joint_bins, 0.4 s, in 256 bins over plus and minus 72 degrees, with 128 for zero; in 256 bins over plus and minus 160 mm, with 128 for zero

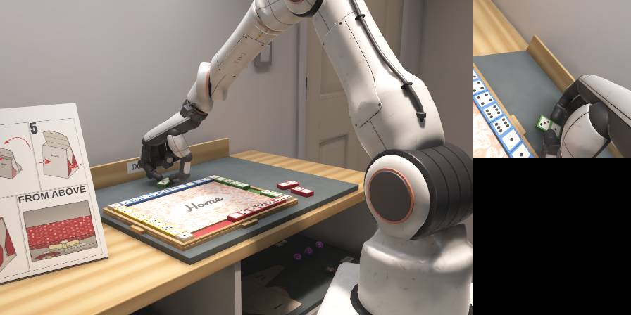R joints 36 30 91 29 39 -75, 671 -319 27, 0 -1 -100, 100 1 0, 8, tips 24 44 155, 25 85 156, 9 61 99, -14 57 88, -30 57 79. Torso joints 449. Base. Camera 50 648 372, 39 -89 -24, -92 -40 -2

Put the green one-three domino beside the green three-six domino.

135 123 128 124 152 99 0 128 128 128 128 128 128 128 128 125 128 129 125 127 129 126 128 128 128 128
